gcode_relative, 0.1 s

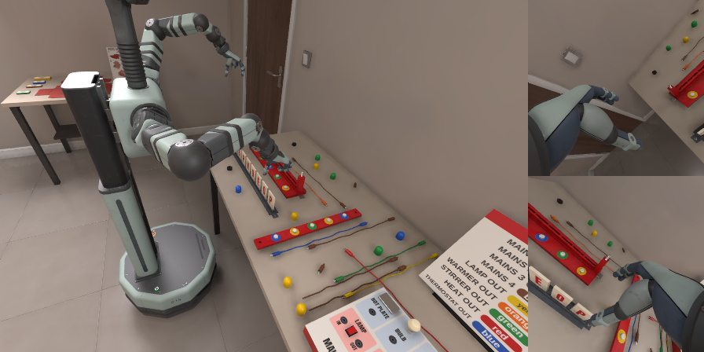R 465 -313 192, 1 18 -98, 100 -1 1, 75, tips 13 -6 104, 20 80 106, 5 84 105, -9 34 56. L 502 295 385, 0 -2 -100, -100 0 0, 75, tips 13 6 104, 20 -80 106, 5 -84 105, -9 -34 55. Base. Camera 93 -955 714, 36 72 -60, 91 -40 7

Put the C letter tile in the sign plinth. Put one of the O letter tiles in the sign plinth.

T1 G91 G1 X-0.5 Y-1.0 Z-9.6 A0.0 B0.0 C0.0 S57.0
T1 M100 (thumb) 0.0 3.6 -0.1
T1 M100 (index) 0.0 -3.7 0.2
T1 M100 (middle) 0.0 -3.5 0.0
T2 G91 G1 X-2.8 Y-11.9 Z-19.2 A-0.6 B0.0 C0.0 S56.9
T2 M100 (thumb) 0.0 -3.6 -0.1
T2 M100 (index) 0.0 3.7 0.2
T2 M100 (middle) 0.0 3.5 0.0
